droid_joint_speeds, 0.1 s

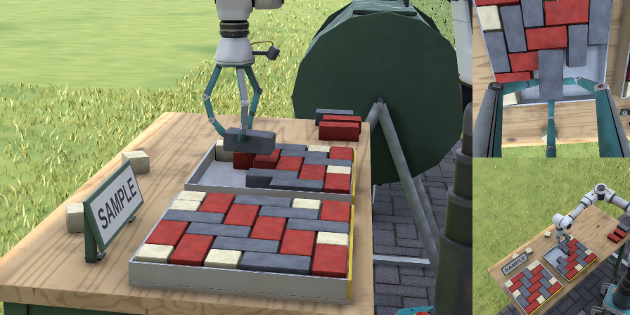R joints 102 18 -107 95 100 -75 38, 588 16 108, -3 1 -100, 81 58 -2, 48, tips 0 -34 198, 29 15 199, -22 13 198. Torso joints 345. Base. Camera 904 1600 518, -19 -94 -28, -98 19 2

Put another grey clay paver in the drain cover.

[-0.06, -0.07, 0.03, -0.07, -0.01, 0.00, -0.12, 0.81, 0.000, 0.000, 0.000, 0.000, 0.000, 0.000, 0.000, 0.000, 0.000, 0.000, 0.000, 0.000, 0.00]
